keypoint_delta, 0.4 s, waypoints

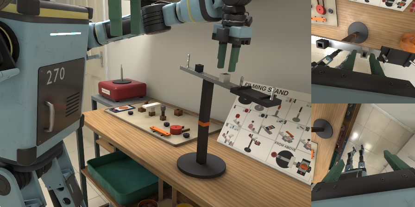R -58 3 567, 0 100 0, -22 0 -98, 110. L 217 114 821, -5 99 10, 51 11 -86, 36. Base. Camera 498, 0 27 96, 100 0 0

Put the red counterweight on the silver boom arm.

R500500501501500499501500499 L511494580507499492499502498 B500500500
